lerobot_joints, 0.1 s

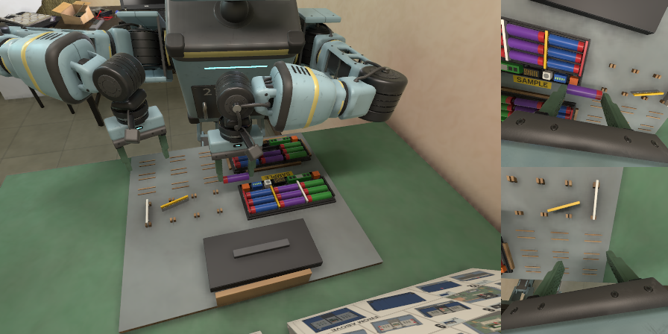R joints 149 58 -107 133 -75 86 48, 380 -239 97, 0 0 -100, 39 -92 0, 78. L joints 125 9 -85 100 94 -95 -83, 435 -30 79, 1 0 -100, 11 -99 0, 64. Torso joints 345. Base. Camera 879 -70 546, -70 12 -71, 14 99 3
{"right_j1.pos": 149.0, "right_j2.pos": 58.3, "right_j3.pos": -106.9, "right_j4.pos": 132.6, "right_j5.pos": -74.9, "right_j6.pos": 85.8, "right_j7.pos": 48.4, "right_grip.pos": 71, "left_j1.pos": 125.0, "left_j2.pos": 9.4, "left_j3.pos": -85.1, "left_j4.pos": 99.6, "left_j5.pos": 94.1, "left_j6.pos": -94.6, "left_j7.pos": -83.2, "left_grip.pos": 59, "t1.pos": 344.8, "forward.pos": 0.0, "left.pos": 0.0, "turn_left.pos": 0.0}

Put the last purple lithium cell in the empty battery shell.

{"right_j1.pos": 148.8, "right_j2.pos": 58.2, "right_j3.pos": -107.0, "right_j4.pos": 132.6, "right_j5.pos": -75.1, "right_j6.pos": 85.7, "right_j7.pos": 48.5, "right_grip.pos": 71, "left_j1.pos": 124.5, "left_j2.pos": 16.5, "left_j3.pos": -84.3, "left_j4.pos": 115.4, "left_j5.pos": 95.8, "left_j6.pos": -94.6, "left_j7.pos": -74.2, "left_grip.pos": 57, "t1.pos": 346.4, "forward.pos": -0.1, "left.pos": -0.2, "turn_left.pos": 0.0}
